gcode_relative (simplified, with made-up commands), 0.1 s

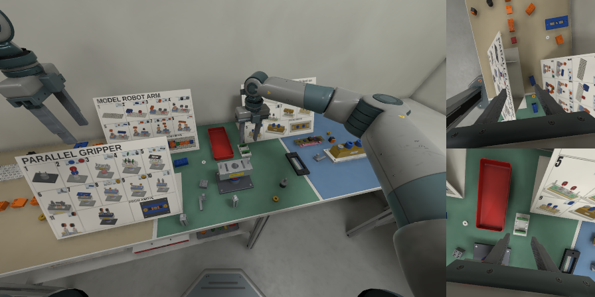R 678 -115 108, 0 0 -100, 23 -97 0, 58. L 501 438 306, 0 0 -100, 98 21 0, 76. Base. Head 0 46. Camera 137 2 607, 69 0 -72, 0 -100 0

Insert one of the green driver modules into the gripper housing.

T1 G91 G1 X0.3 Y-0.1 Z-3.6
